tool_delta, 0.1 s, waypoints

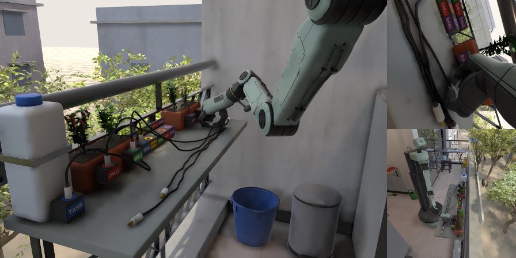R 76 369 1281, -9 89 45, -100 -7 -6, 2, tips 22 41 129, 24 71 131, 8 52 90, -13 49 80. Base. Camera 371, 0 28 96, 100 0 0

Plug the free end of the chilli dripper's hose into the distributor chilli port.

R501500500501500501498t502513493i503486492m500500496r500500496 B500500500
